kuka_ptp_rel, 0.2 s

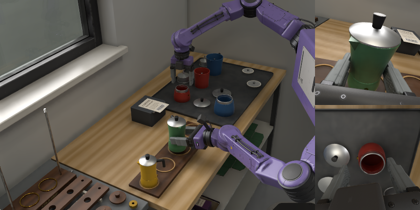R joints 122 48 37 82 -40 -79 -29, 563 -374 111, 0 2 -100, 94 -35 -1, 76. L joints 54 41 95 107 -31 45 75, 589 22 87, 85 -46 -26, -48 -88 0, 62. Torso joints 696. Camera 592 1180 940, 5 -85 -52, -100 -3 -5

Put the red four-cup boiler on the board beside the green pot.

R: PTP_REL {A1 -0.53, A2 0.51, A3 0.62, A4 -0.24, A5 -0.68, A6 -0.27, A7 0.19}
L: PTP_REL {A1 0.68, A2 2.84, A3 1.02, A4 -1.37, A5 1.57, A6 -0.85, A7 1.39}
L: GRIP(51.9)
